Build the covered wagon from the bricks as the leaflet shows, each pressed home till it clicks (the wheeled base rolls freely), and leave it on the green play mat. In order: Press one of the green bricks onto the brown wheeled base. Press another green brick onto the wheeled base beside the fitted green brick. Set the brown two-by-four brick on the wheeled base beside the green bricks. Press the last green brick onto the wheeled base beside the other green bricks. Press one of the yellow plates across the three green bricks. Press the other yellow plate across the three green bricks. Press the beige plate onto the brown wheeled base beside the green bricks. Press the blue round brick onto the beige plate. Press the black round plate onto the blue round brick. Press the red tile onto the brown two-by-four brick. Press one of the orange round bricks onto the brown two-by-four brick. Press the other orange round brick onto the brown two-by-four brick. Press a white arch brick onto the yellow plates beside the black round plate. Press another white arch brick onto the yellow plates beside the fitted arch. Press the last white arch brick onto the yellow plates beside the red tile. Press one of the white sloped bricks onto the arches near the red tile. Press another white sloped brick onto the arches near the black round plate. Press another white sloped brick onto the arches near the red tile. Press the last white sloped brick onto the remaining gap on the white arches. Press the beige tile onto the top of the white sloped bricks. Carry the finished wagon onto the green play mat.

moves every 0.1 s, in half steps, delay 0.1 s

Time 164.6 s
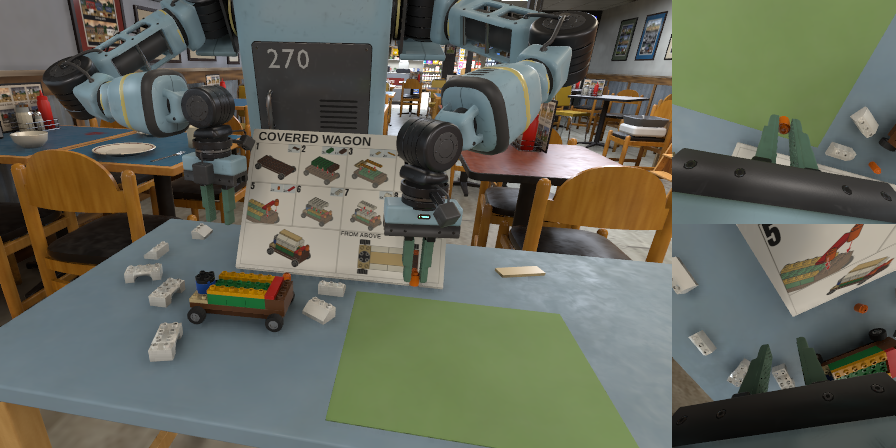C523 R444574427501600500593500462032e372515455 L527582387501600501400500506014e584494422

L364498504498506500500
L367502516500506502500
L381506525500506502500
L399506528
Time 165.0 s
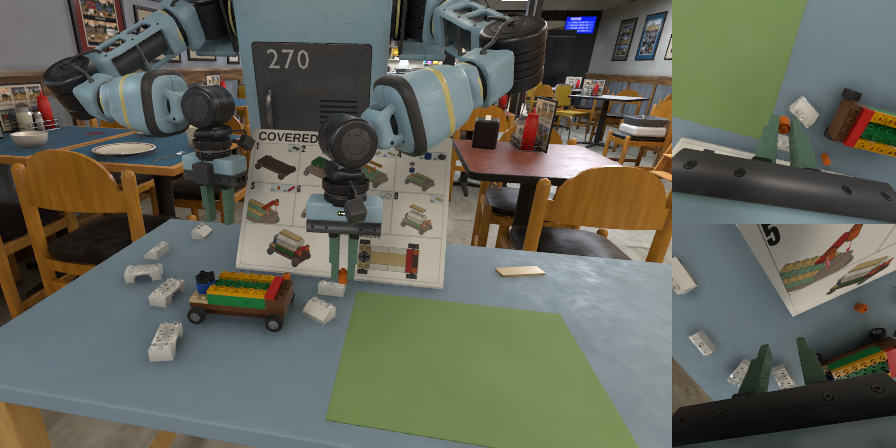C523 R444574427501600500593500462032e372515455 L498581389500600501401500510014e562497416

L426506527498504500500
L451506522
L476504513
hold
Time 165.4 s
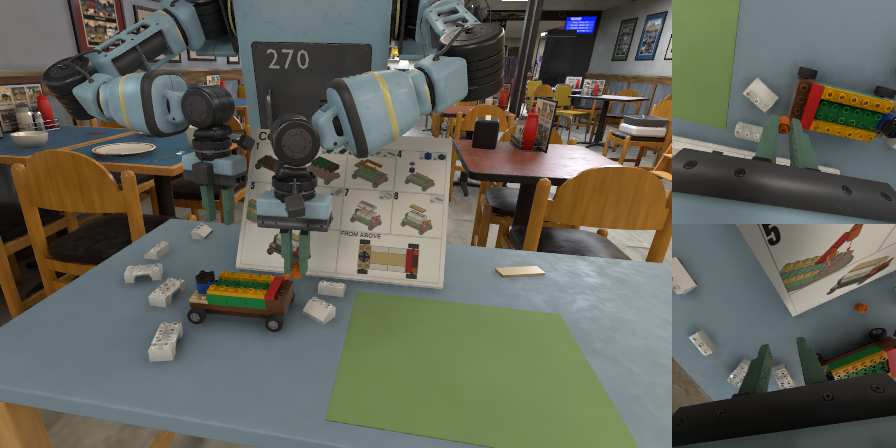C523 R444574427501600500593500462032e372515455 L484583394500600500401500512014e552499416

hold
hold
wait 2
L500500502
hold
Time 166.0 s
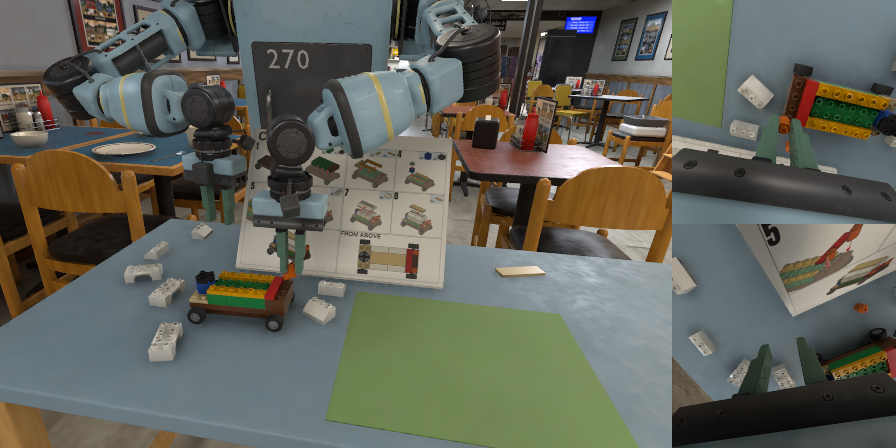C523 R444574427501600500593500462032e372515455 L483583395500600500401500512014e552499416

hold
hold
L494506499502500500500
L488510500
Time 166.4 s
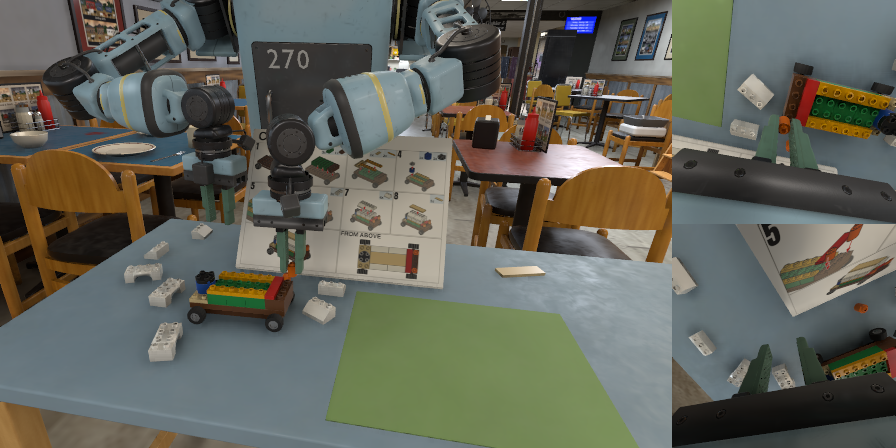C523 R444574427501600500593500462032e372515455 L483583395500600500401500512014e552500416

L490512502
L496510499
R500500500 L498506500
L498502500
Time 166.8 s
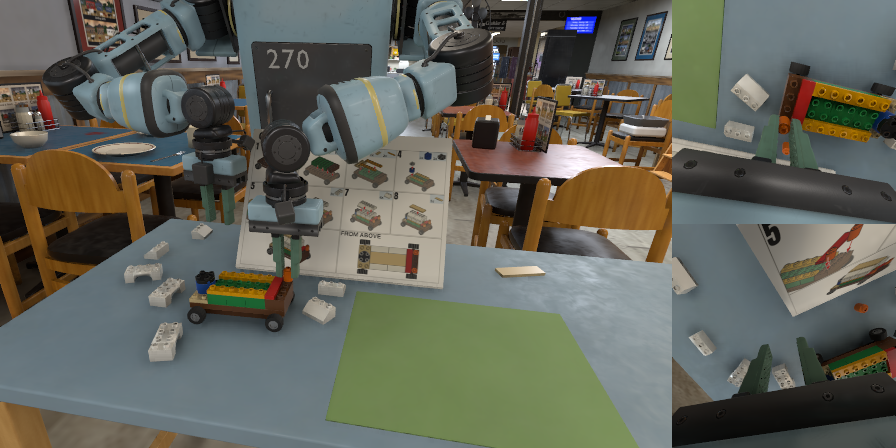C523 R444574427501600500593500462032e372515455 L482585395500600501401500512014e550501417

L498502500
L498504500
L500504498
L501506496
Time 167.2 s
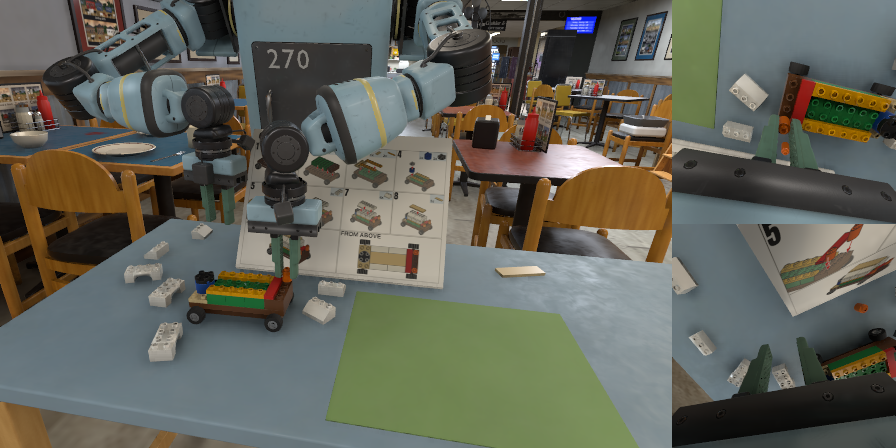C523 R444574427501600500593500462032e372515455 L481585395500600500401500513014e550501417

hold
L500506500
L500508500
L502512500
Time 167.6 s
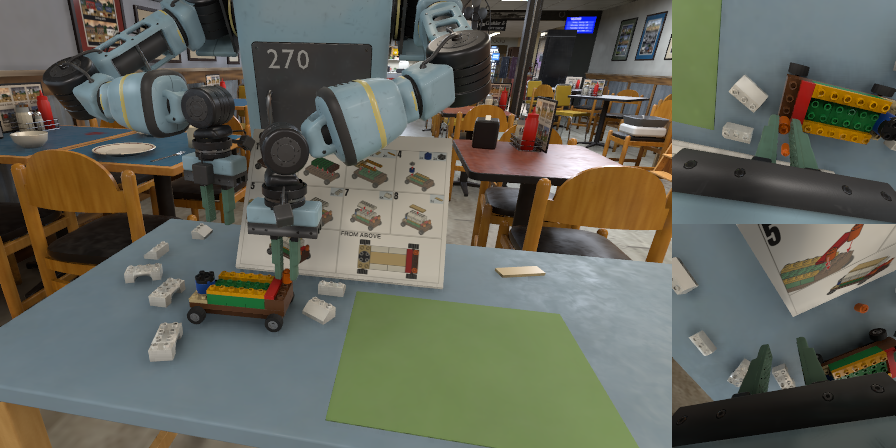C523 R444574427501600500593500462032e372515455 L481586395500600501401500513014e549502417

L502510500
hold
hold
L502506500
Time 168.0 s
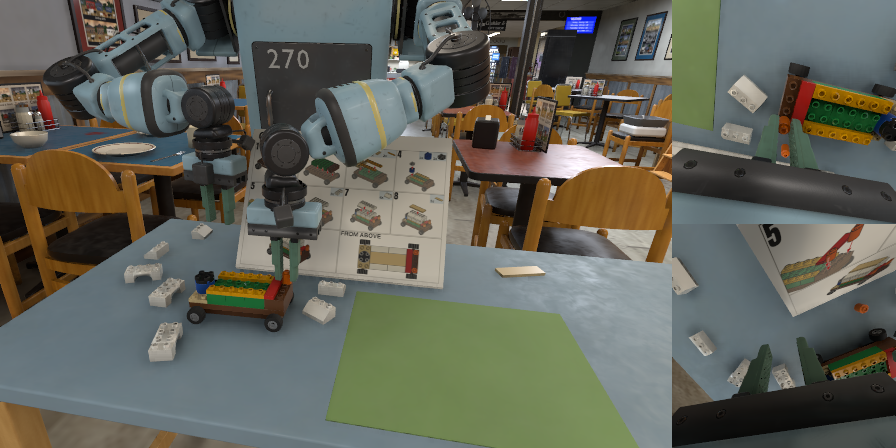C523 R444574427501600500593500462032e372515455 L481586395500600500401500513014e549502417

L502502500500500500513
hold
hold
hold
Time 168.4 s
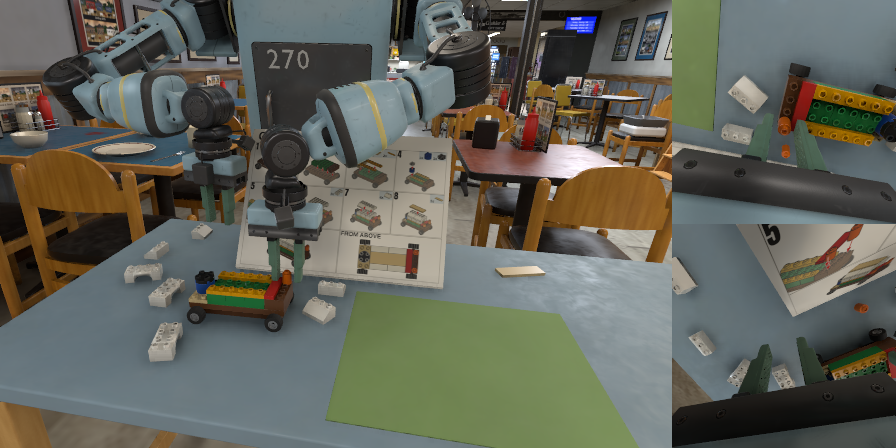C523 R444574427501600500593500462032e372515455 L481586394500600500401500513027e549502417

L500496500
L500478500
R504502499 L506460499500502500538
R521502492 L531466492500510500500
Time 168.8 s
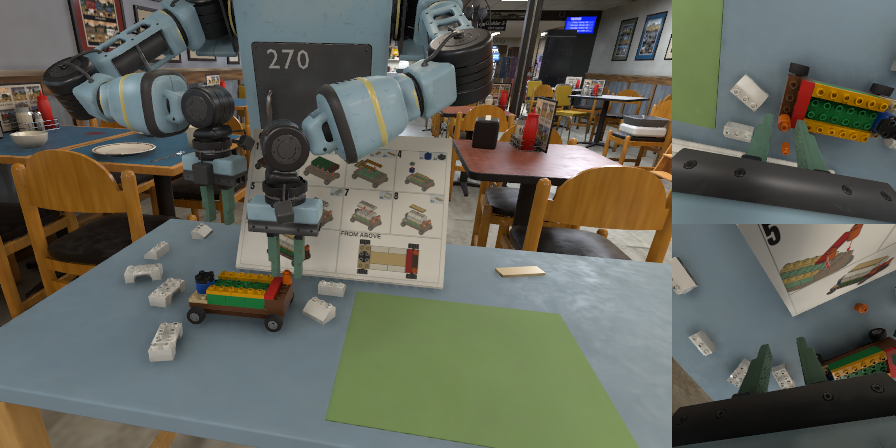C523 R444574427501600500593500462032e372515455 L481583394500600500401500513027e550501417

R542506484 L562486484500520500500
R568516474 L593498476500530500500
R588524469 L611502472500536500500
R595534465498498500500 L621508470500538498500
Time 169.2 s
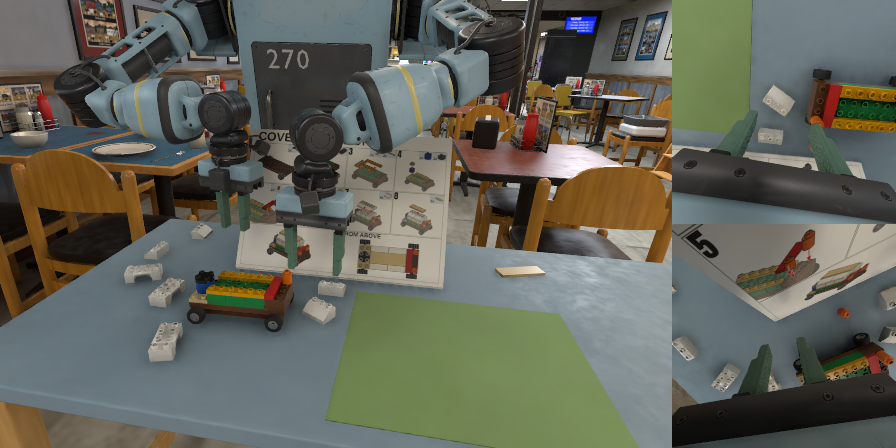C523 R457577422501600501593500462032e385519448 L500580390500600500406500533065e566496417

R591542466 L619516473500538500500
R578546471e582518474 L605522475500536500500
R563544478 L588526479500530500500
R544538483 L564526483500524498500
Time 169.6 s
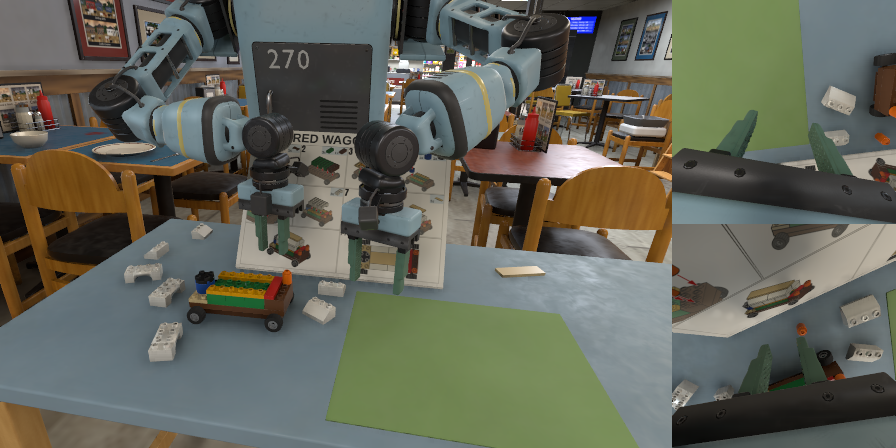C523 R473585416500600500593500463032e399523443 L520584385500600500416500554065e579495420

R529532490 L545522489500516498500
R513518493 L522512496500508500500
hold
L500500498
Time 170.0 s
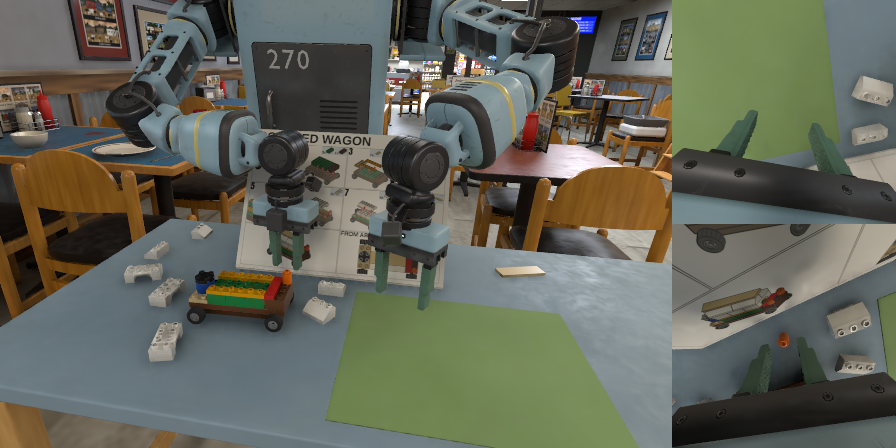C523 R478590414500600500593500463032e407525442 L528587383500600500422500562065e584496422

hold
R500502500
R500512498
R497524494
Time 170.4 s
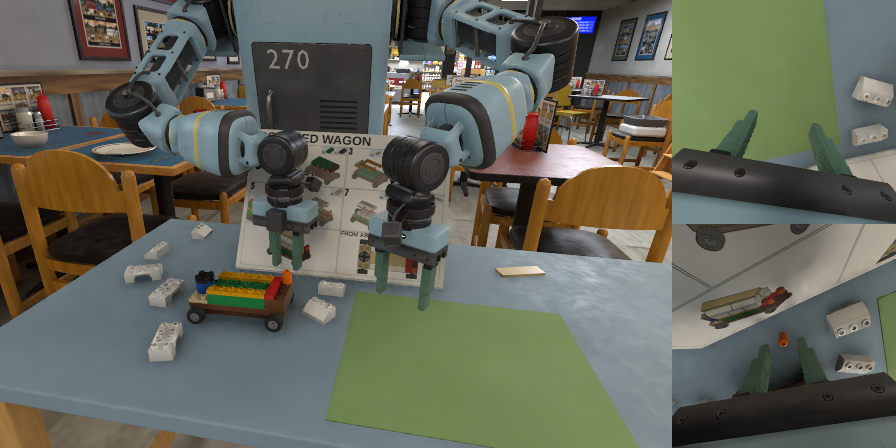C523 R478591414501600500593499463032e407525442 L528587383500600500422500562065e584496422

R497528496
R500526500
R500520500
R500512500
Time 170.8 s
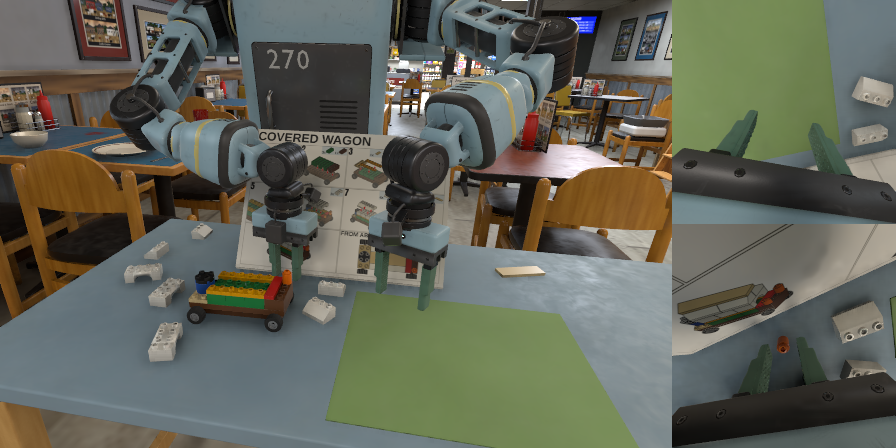C523 R478596413500600500593500463032e408527443 L528587383500600500422500562065e584496422

hold
R500502500
R500500500500500500467
hold
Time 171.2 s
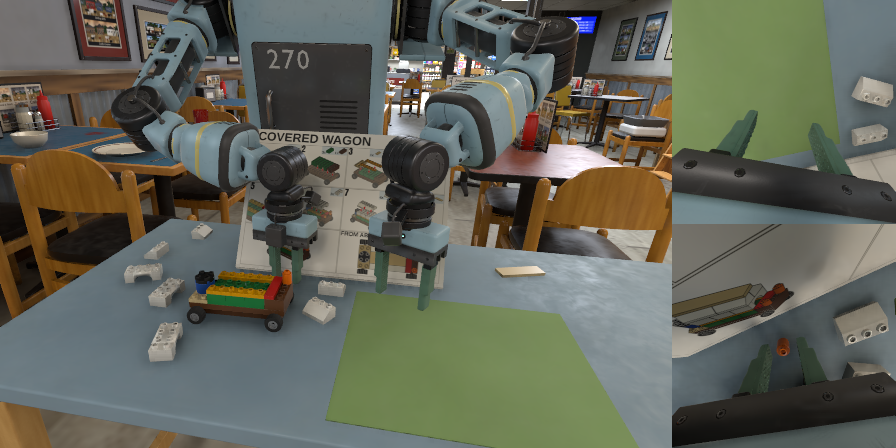C523 R478597413500600500593500463032e409528444 L528587383500600500422500562065e584496422

hold
hold
hold
hold
R500486500
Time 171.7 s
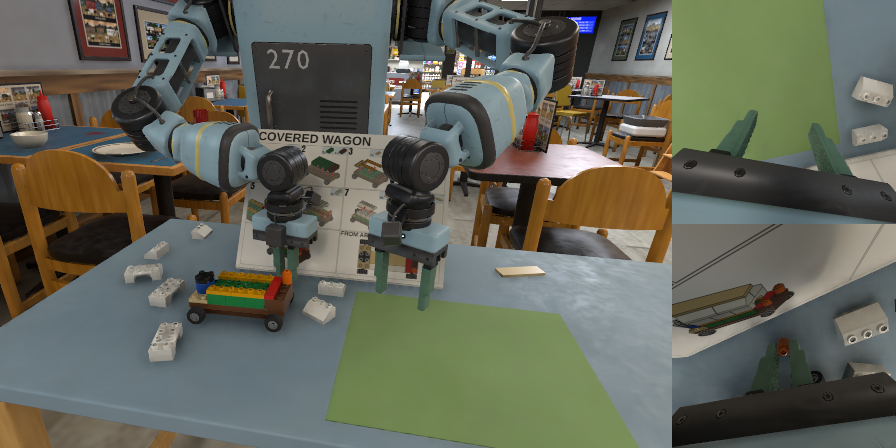C523 R478597413500600500593500463014e409528444 L528587383500600500422500562065e584496422

R500468498
R500450490500496500500
R502436477500490502500
R504420456500486502500
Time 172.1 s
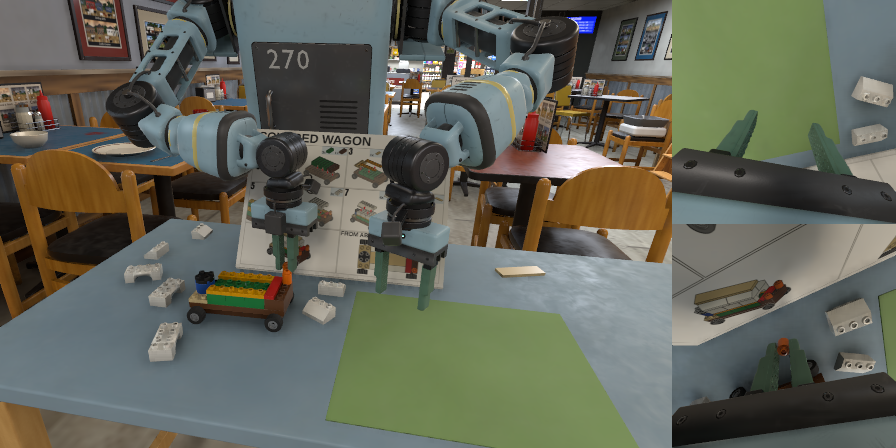C523 R478587411500600500594500466014e407524441 L528587383500600500422500562065e584496422

R506414438500484500500
R508430415500484500500
R509458402500484500500
R510498404500486500500
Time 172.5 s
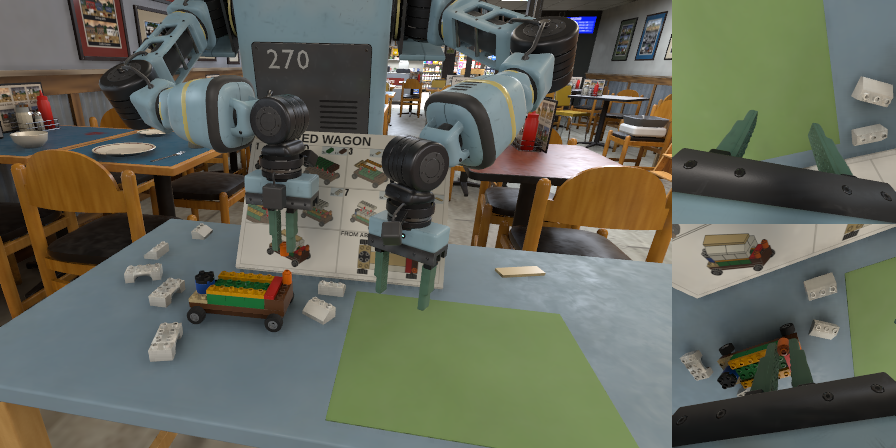C523 R479573394500600500597500478014e413513433 L528587383500600500422500562065e584496422

R509530421498488500500
R504542446498490500500
R502538467498492500500
R501524485
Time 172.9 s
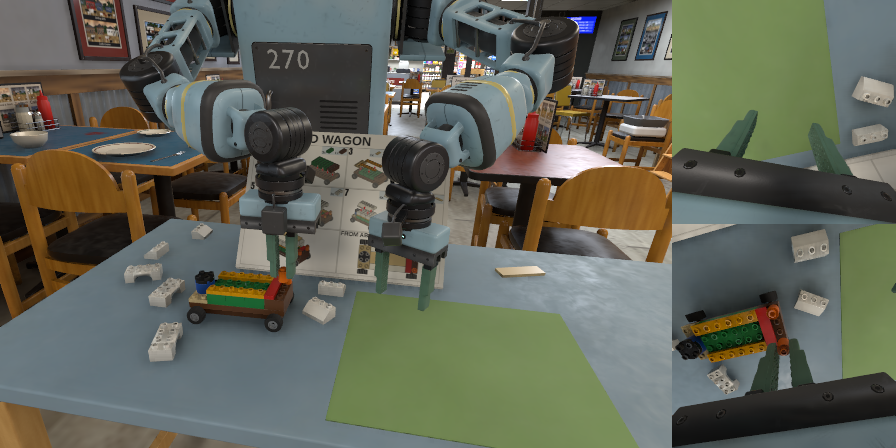C523 R481579382500600501599500485014e422512431 L528588383500600500422500562065e584496422

hold
hold
hold
R494508501
R490514502
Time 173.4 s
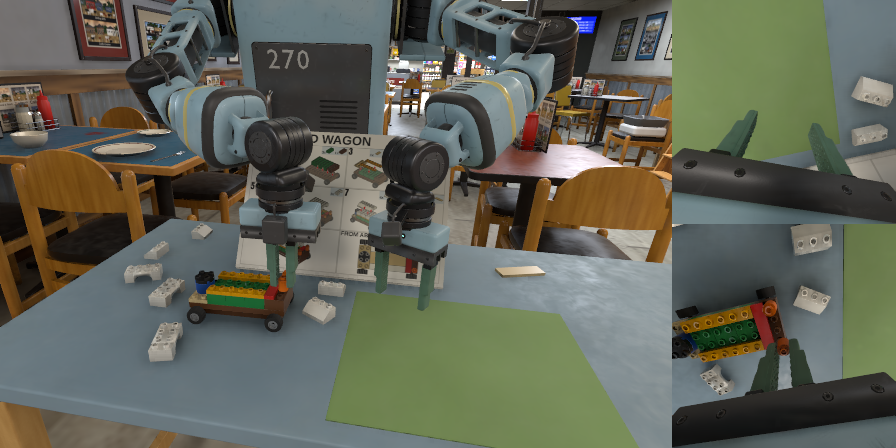C523 R481581381500600500599500486014e424513432 L528587383500600500422500562065e584496422

R492514502
R498508500
R498504500
R498504500
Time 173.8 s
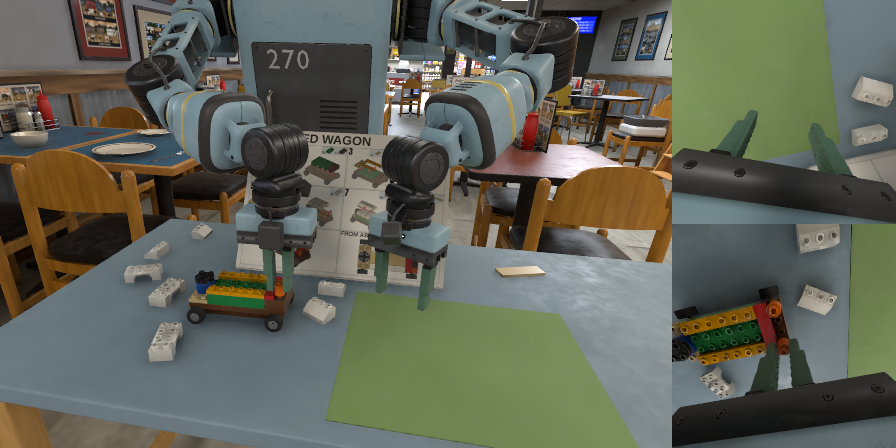C523 R479583381500600500599500486014e423513432 L528587383500600500422500562065e584496422

R498504500
R500504500
R500504498
R499506496
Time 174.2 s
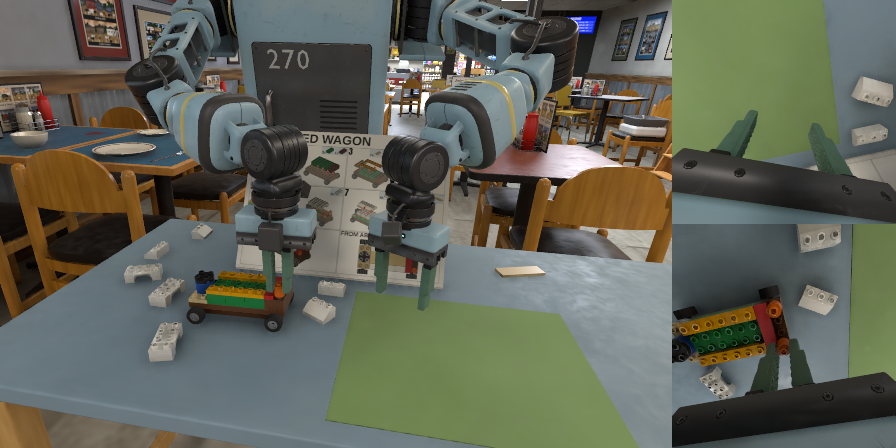C523 R479583381500600500599500486014e423513432 L528587383500600500422500562065e584496422

hold
R498508500
R500508500
R500512500
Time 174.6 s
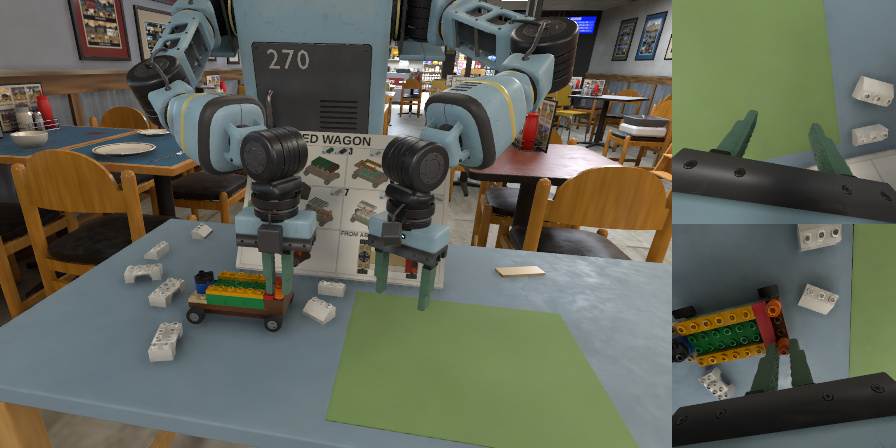C523 R479584381500600500599500485014e424514432 L528588383500600500422500562065e584496422

hold
hold
hold
hold
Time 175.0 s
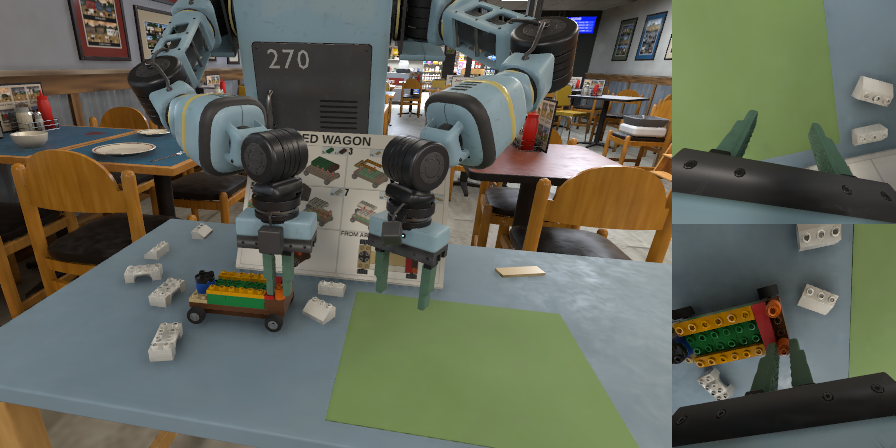C523 R479585381500600500599500486014e424514432 L528588383500600500422500562065e584496422

hold
hold
R498506500
R498502500500500500513
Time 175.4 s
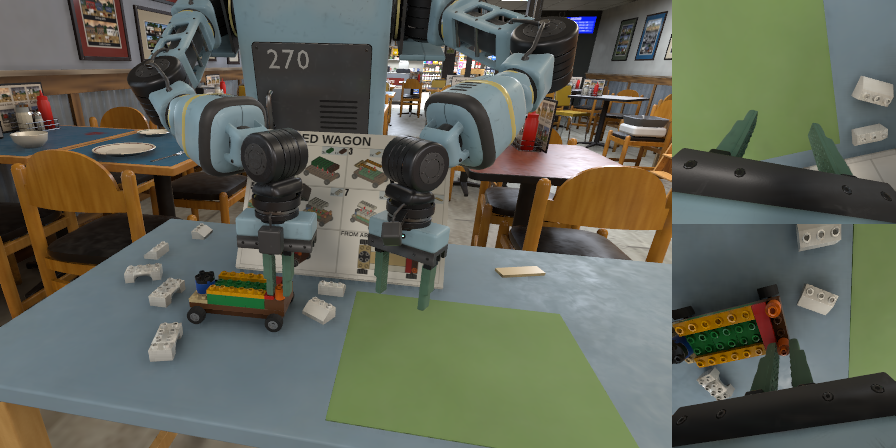C523 R479585381500600500599500486014e424514432 L528588383500600500422500562065e584496422

hold
hold
hold
R500496502
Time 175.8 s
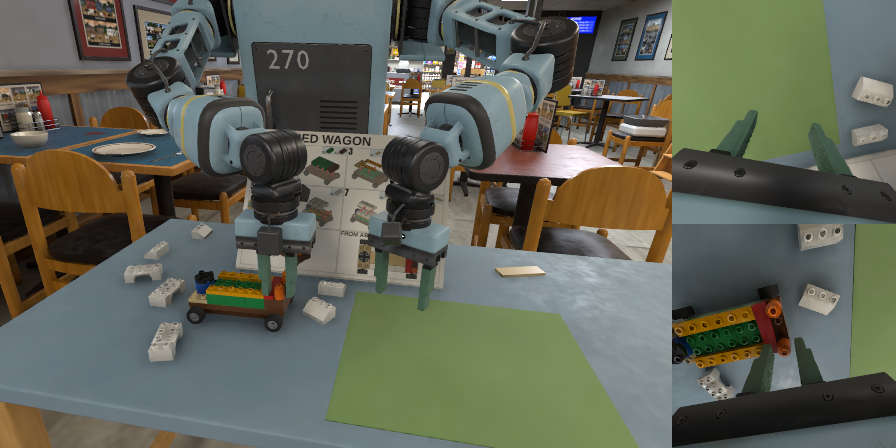C523 R479585381500600500599500485027e424514432 L528587382500600500422500562065e584496422

R500478500
R498462498500496500540
R482468493500478500540
R462486485500456502540
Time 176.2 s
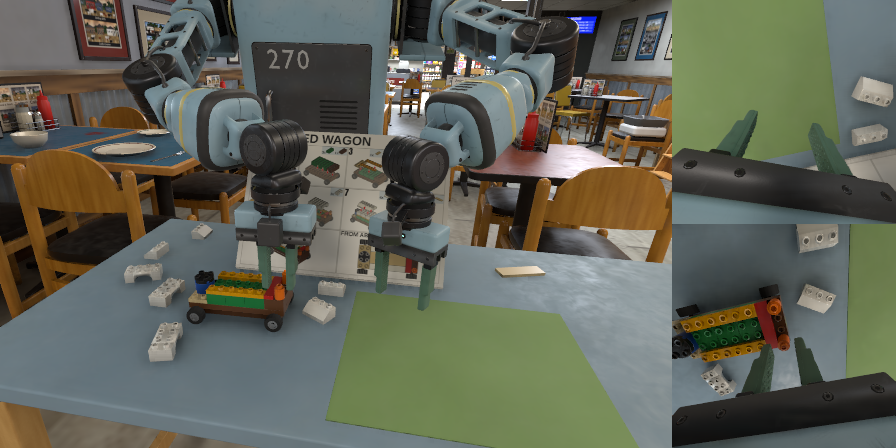C523 R479580381500600500599500487031e422512431 L528587382500600500422500562065e584496422

R443498479502434502535
R434502474502420500500
R428504473500416500500
R428508473500414500500
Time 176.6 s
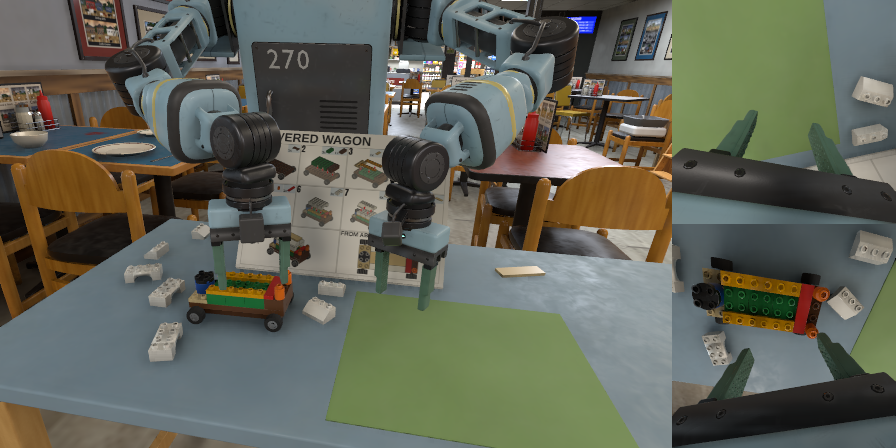C523 R468579377500600500595500531080e415509430 L528587383500600500422500562065e584496422

R430512473500414500500
R431514473500414500500
R431518473500414500500
R434524476500414500500
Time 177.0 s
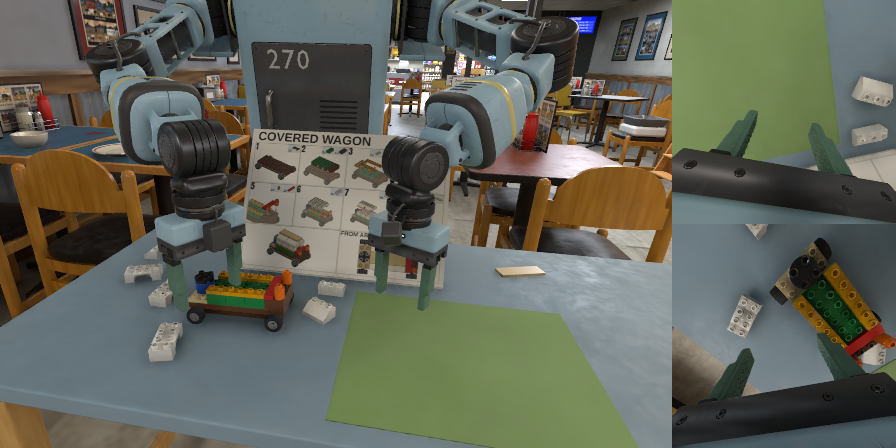C523 R451581371500600500552500586080e407506431 L528587383500600500422500562065e584496422

R443530479500422500500
R456532482500434500500
R473530489500448500500
R487526496500462500500
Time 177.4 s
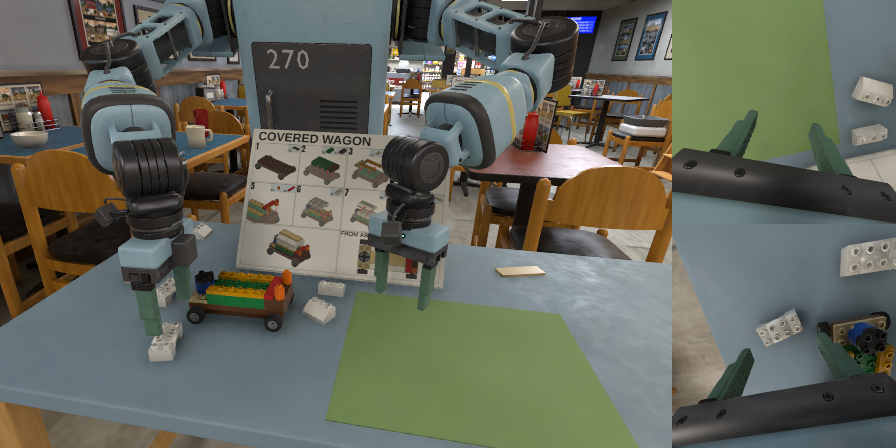C523 R440587367500600500505500600080e406507431 L528587383500600500422500562065e584496422

R496516499500480500500
hold
hold
hold
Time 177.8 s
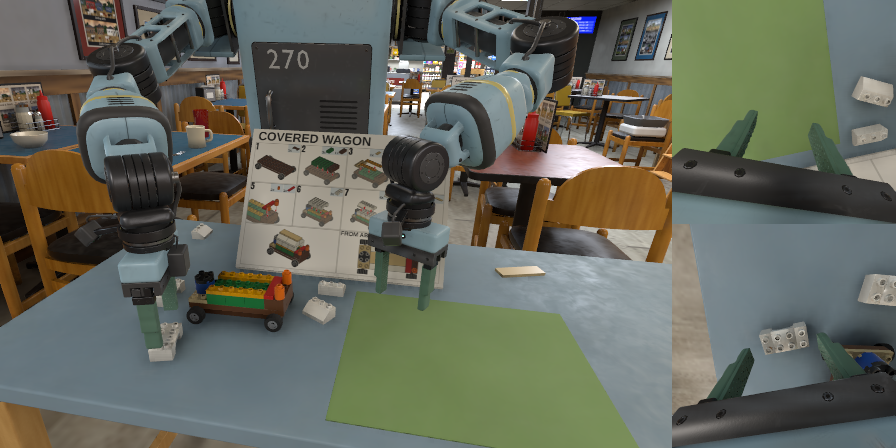C523 R439590366500600500488500599080e408508431 L528587383500600500422500562065e584496422

R500518500
R500534500500502500500
R500536502
R500526500
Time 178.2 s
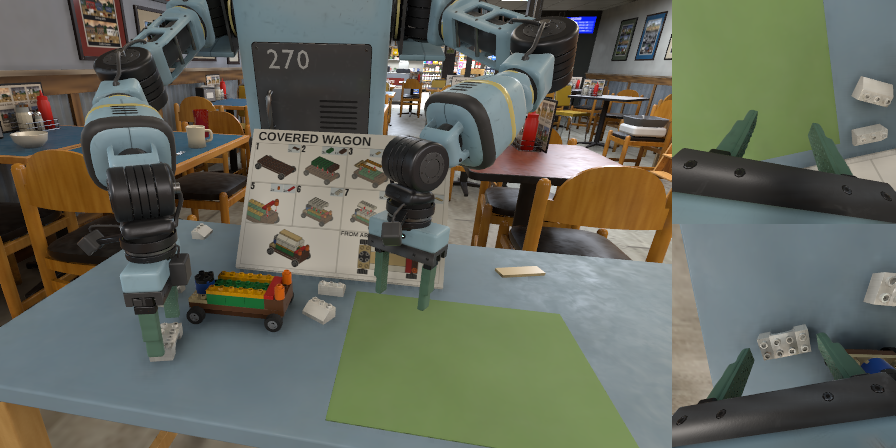C523 R439595366500600500489500599080e410510432 L528588383500600500422500562065e584496422

R502518500
R500512500
R500506500
hold
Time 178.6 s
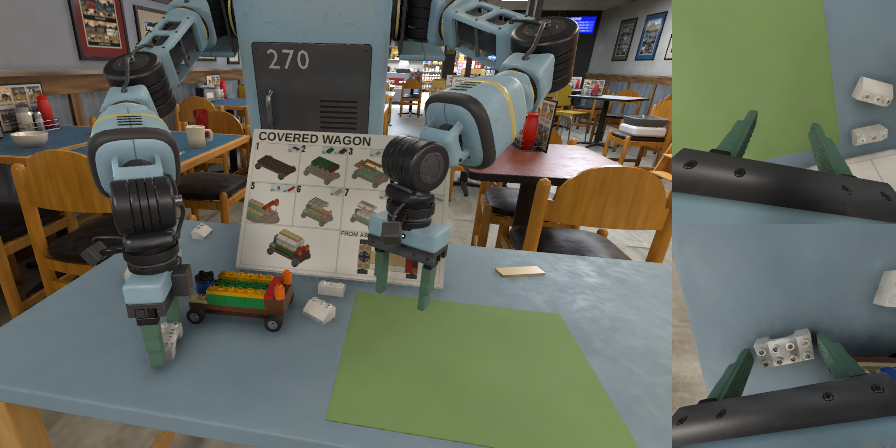C523 R439598366500600500489500599080e414512432 L528587383500600500422500562065e584496422

hold
R500500500500500500471
hold
hold
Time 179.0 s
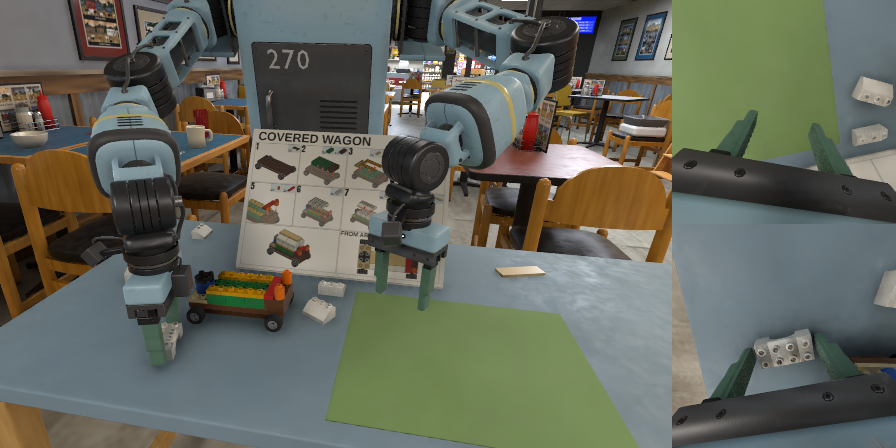C523 R439598366500600500489500599063e414512432 L528587383500600500422500562065e584496422

hold
hold
hold
R500486500
R500470502
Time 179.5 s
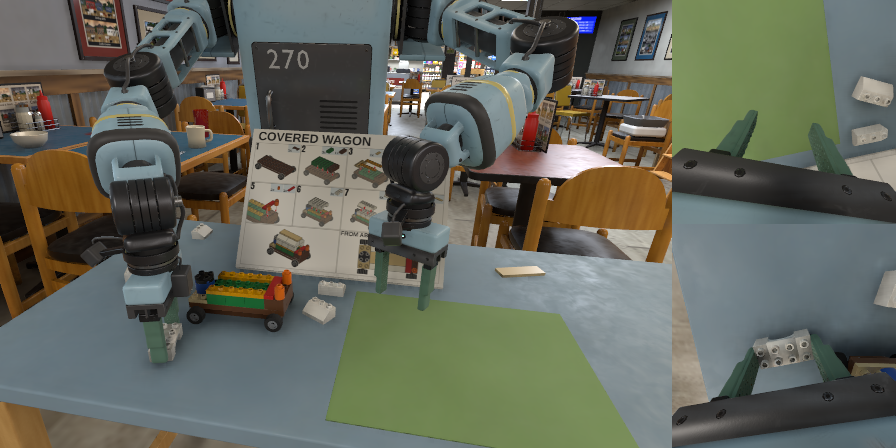C523 R439598366500600500489500599062e414512432 L528588383500600500422500562065e584496422

R503454507500504500500
R510446518500510500500
R521434533500514500500
R530428547502518500500
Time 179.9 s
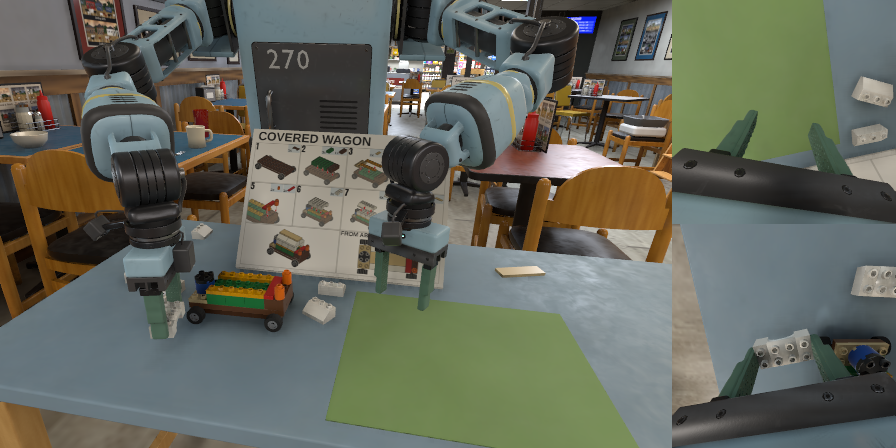C523 R441586370500600499495501600062e402507432 L528587382500600500422500562065e584496422

R539438564502518500500
R545458573502518500500
R545484573502516500500
R541502563502514500500
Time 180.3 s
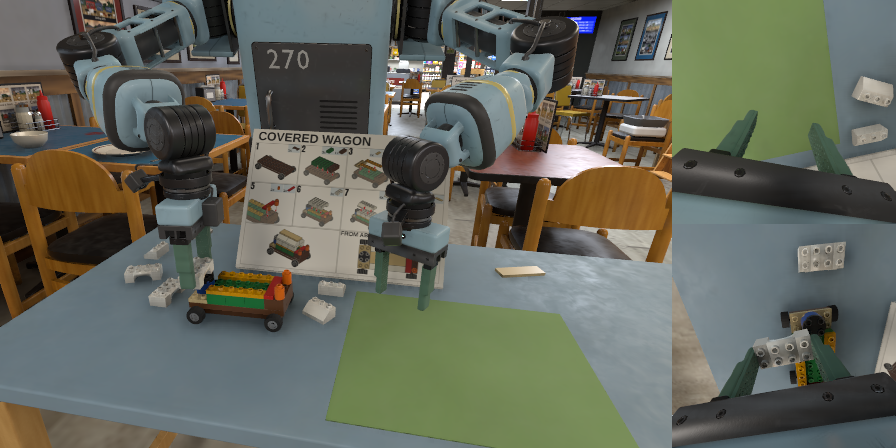C523 R449576382500600499507501600062e395504434 L528588383500600500422500562065e584496422

R530516549502512500500
R520518531500508500500
R509512515
hold
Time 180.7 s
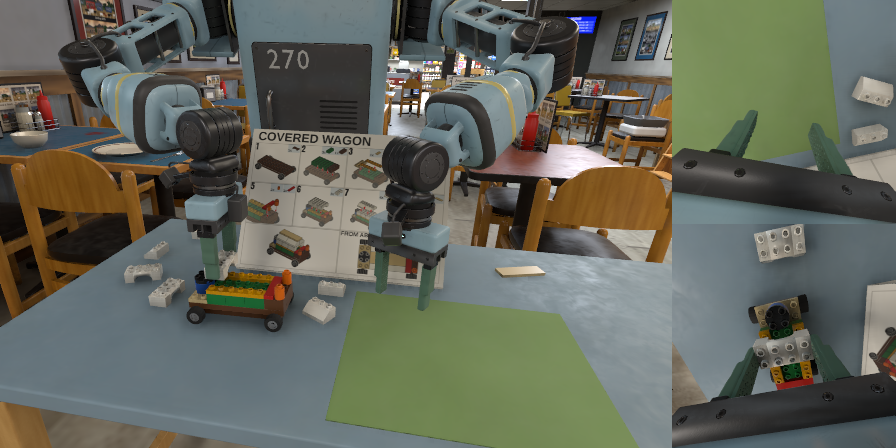C523 R455579391500600500514500599062e394507435 L528587383500600500422500562065e584496422

R500500500
hold
R500502500
R499510496
R497518494
R497518496
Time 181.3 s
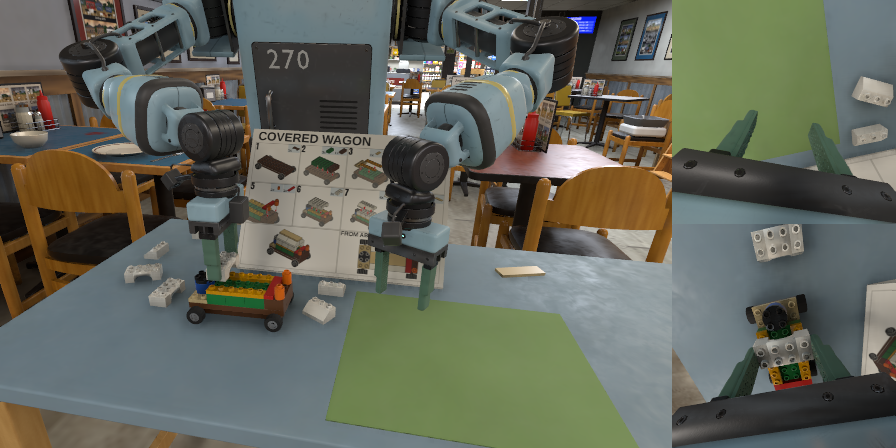C523 R455580391500600500514500599062e395507435 L528587383500600500422500562065e584496422

R500512498
R500506500
R500504498
R499504496
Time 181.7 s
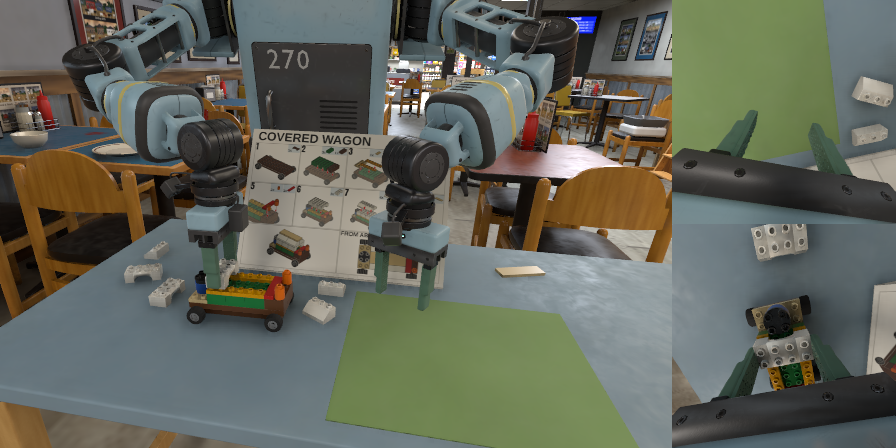C523 R455583390500600500514500599062e395508436 L528587383500600500422500562065e584496422

hold
hold
R498504498
R498508500
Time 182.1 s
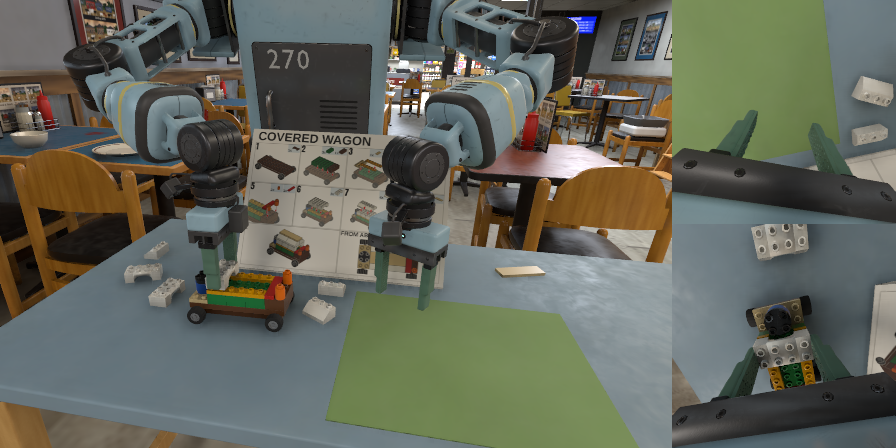C523 R455583390500600500514500599062e396509435 L528587383500600500422500562065e584496422

R500516500
R500524500
R498530500
R496528501
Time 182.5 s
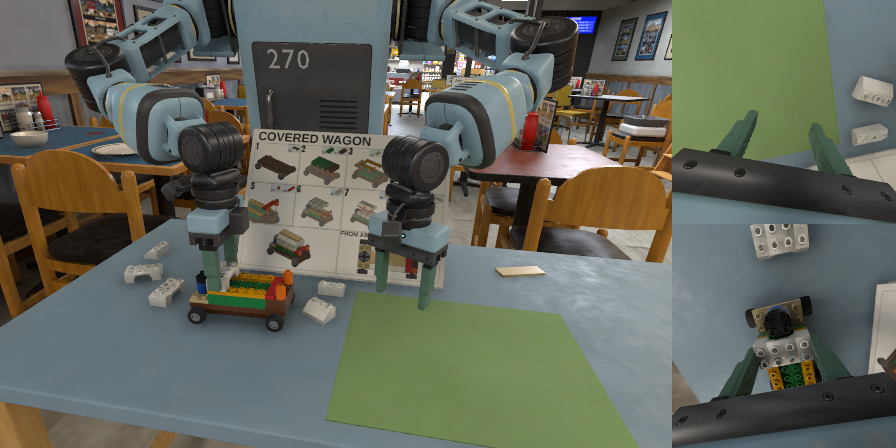C523 R455584390500600500514500599062e396509436 L528587383500600500422500562065e584496422

hold
hold
hold
R492514500
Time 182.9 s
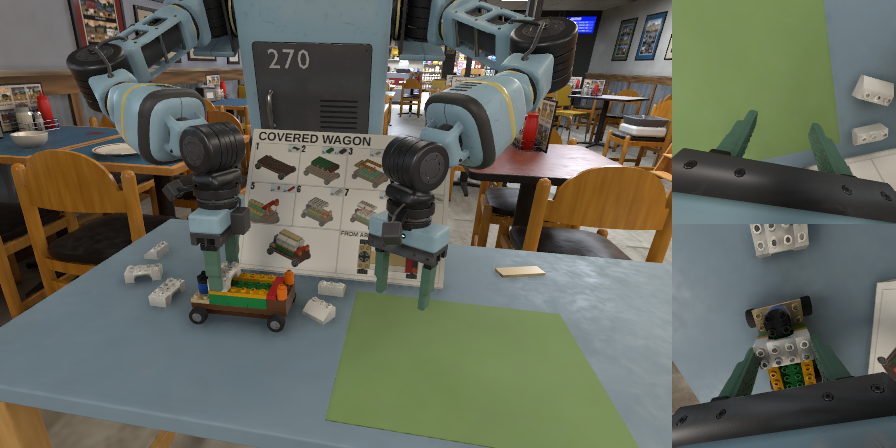C523 R455584390500600500514500599062e396509435 L528588383500600500422500562065e584496422

R494504499502500500517
R496502499
hold
hold
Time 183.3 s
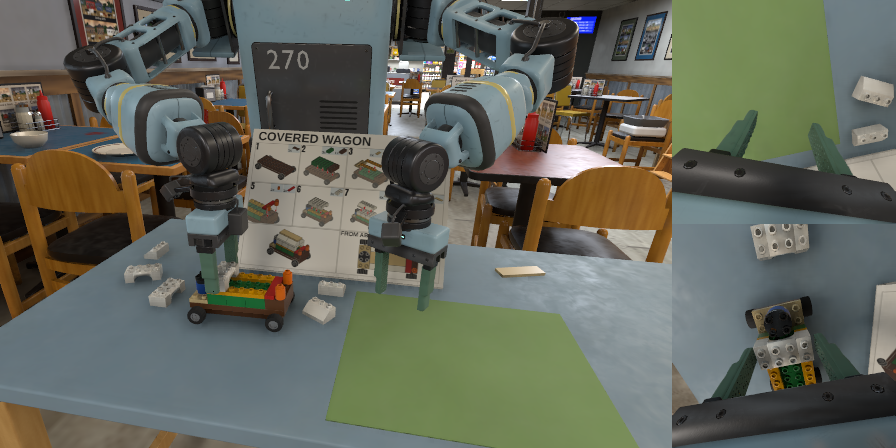C523 R454584390500600501514499599079e396509435 L528588382500600500422500562065e584496422

R502496502
R500488502
R500478500
R500468500
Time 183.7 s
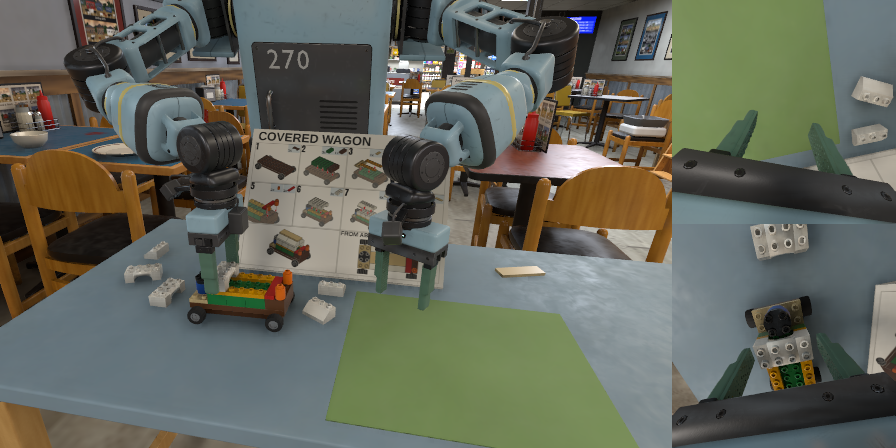C523 R454582390500600500514500599079e395508435 L528587382500600500422500562065e584496422

R494468501500500500500
R471476508
R442492517
R418516526500502500500
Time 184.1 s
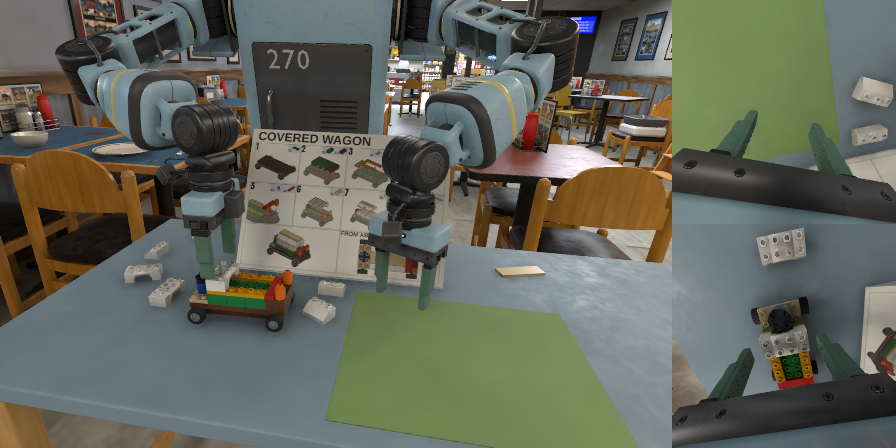C523 R452577391500600500514500599079e392506436 L528587382500600500422500562065e584496422

R405536533500504500500
R412548531
R429550524
R450546516
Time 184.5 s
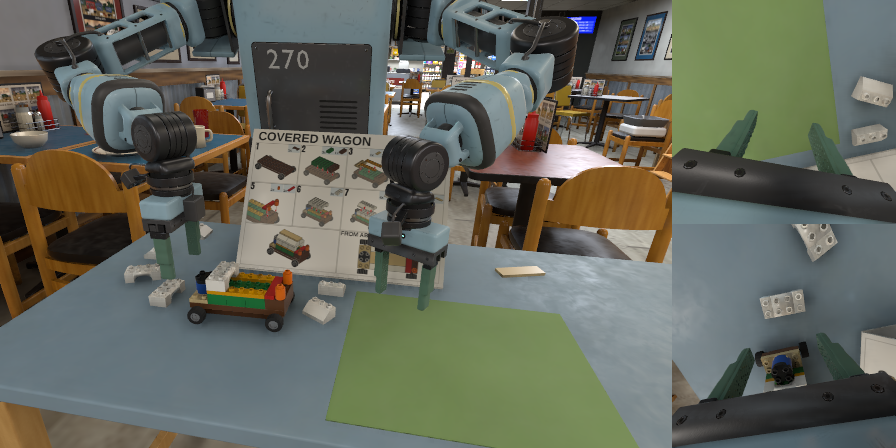C523 R434583397501600500516500599079e377506445 L528587383500600500422500562065e584496422

R467536508500502500500
R484520503
hold
hold
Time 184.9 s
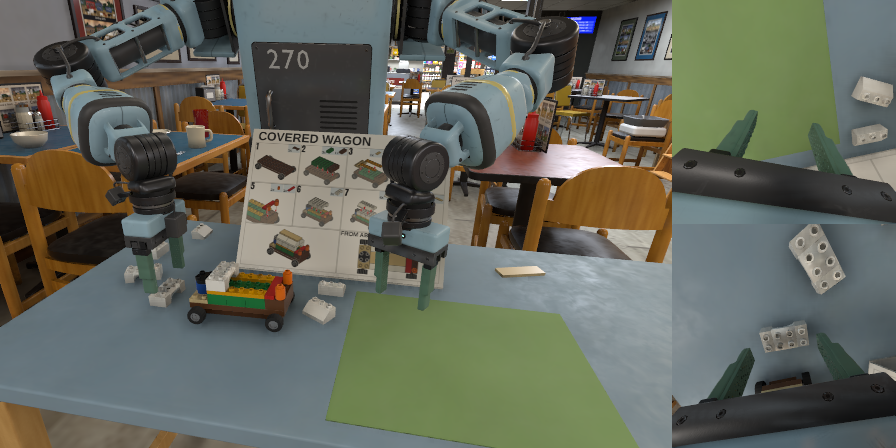C523 R426590399501600500516500599079e374508449 L528587383500600500422500562065e584496422

hold
R500516500500504502500
R500532500500506500500
R500538502
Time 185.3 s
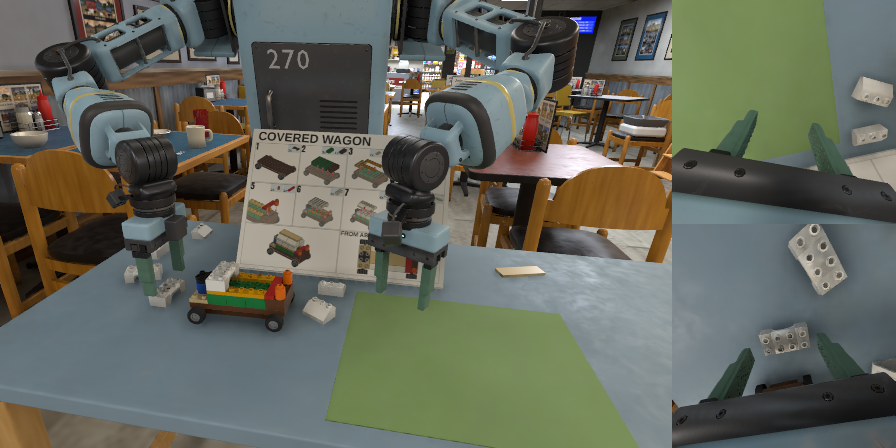C523 R426594399500600500519500598079e375510449 L528587383500600500422500562065e584496422

R500528502500502500500
R500520502
R500512500
hold
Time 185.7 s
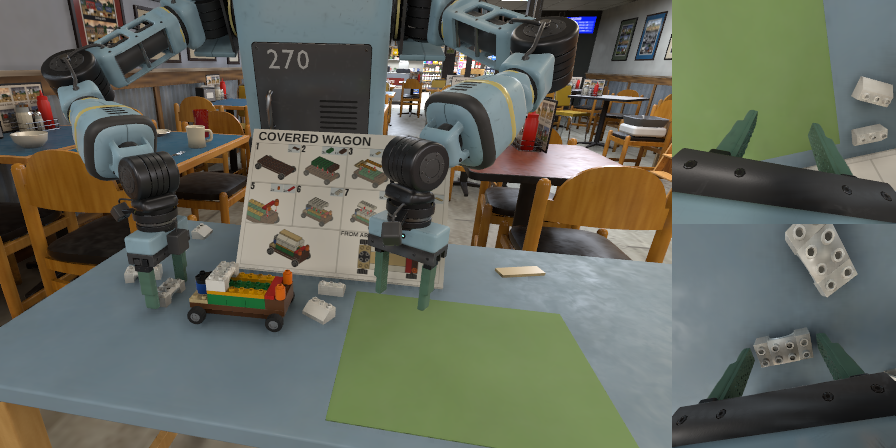C523 R426598399500600500520500598079e376512449 L528587383500600500422500562065e584496422

hold
R500500500500500500472
hold
hold
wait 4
